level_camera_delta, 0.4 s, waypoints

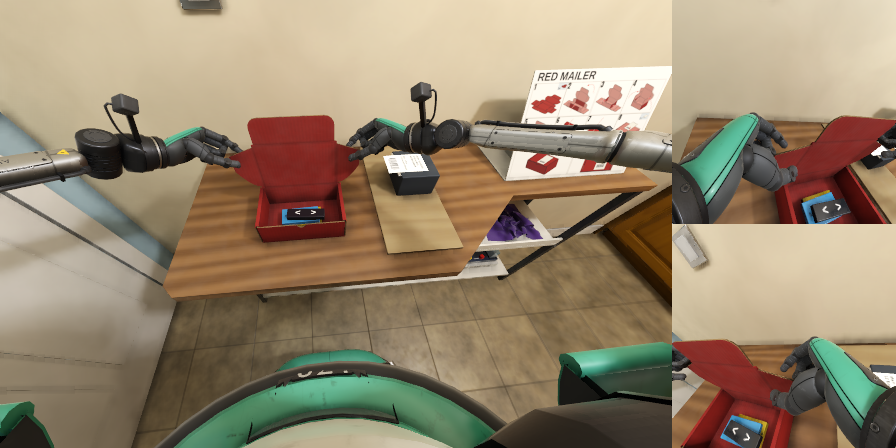R 43 335 463, -81 57 -7, -10 -1 100, 19, tips 15 23 125, 16 70 126, 6 44 74, -10 41 66, -21 39 59. L -231 334 434, 82 57 10, 12 0 -99, 18, tips 15 -23 125, 15 -70 126, 6 -44 75, -10 -40 66, -22 -39 59. Base. Head -6 49. Camera 1328, 1 81 59, 100 -1 0

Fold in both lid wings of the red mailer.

R500500500500500500491t500505500i500492500m500500500r500500500l500500499 L500500500500500500491t500494500i500507500m500500500r500500501l500500500 B500500500
